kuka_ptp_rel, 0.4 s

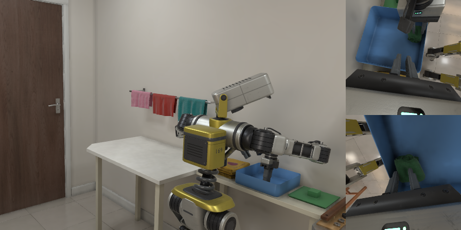R joints 76 30 -89 104 86 -90 -16, 367 -79 61, -18 0 -98, 98 2 -18, 26. L joints 59 50 -60 121 83 -68 -28, 399 71 155, 15 -58 -80, -98 -1 -17, 14. Torso joints 398. Base. Camera -1085 -876 649, 68 72 -16, 73 -68 4

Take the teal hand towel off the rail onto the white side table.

R: PTP_REL {A1 2.85, A2 -0.35, A3 2.29, A4 0.19, A5 2.89, A6 -3.17, A7 0.56}
R: GRIP(30.1)
